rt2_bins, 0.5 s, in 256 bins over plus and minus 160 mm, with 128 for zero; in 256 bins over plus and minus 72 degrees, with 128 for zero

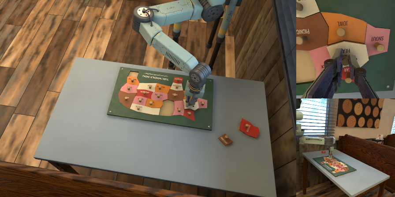R 645 -22 51, 0 0 -100, 8 100 0, 12. Base. Camera 1260 -143 1069, -51 -8 -86, -16 99 0

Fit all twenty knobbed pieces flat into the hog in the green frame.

0 128 128 121 128 128 128 239 128 128 128
